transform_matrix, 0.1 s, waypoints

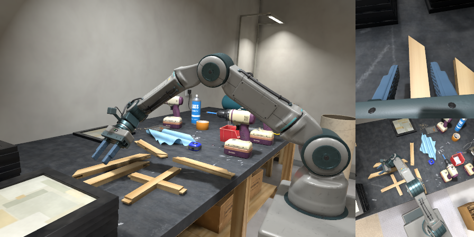R 707 220 91, 9 76 -65, 99 -11 2, 47. Base. Camera 70 787 402, 50 -84 -20, -86 -52 3
matrix: 0.058 0.994 0.092 0.707 0.645 -0.107 0.757 0.220 0.762 0.016 -0.647 0.091; gripper: 0.047
base: 0.000 0.000 0.000

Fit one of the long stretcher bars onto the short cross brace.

matrix: 0.055 0.995 0.087 0.705 0.650 -0.101 0.754 0.219 0.758 0.015 -0.652 0.093
base: 0.010 0.000 -0.002
